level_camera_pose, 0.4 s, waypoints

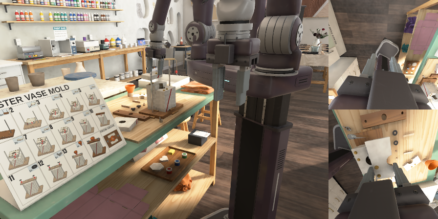R -56 224 1225, -9 100 4, -84 -10 54, 55. L 139 151 494, 1 100 1, -76 0 65, 42. Base. Camera 1307, -1 34 94, 100 3 0
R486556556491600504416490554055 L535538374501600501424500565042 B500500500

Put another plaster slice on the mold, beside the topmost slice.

R504560550490599507416488553047 L535538373
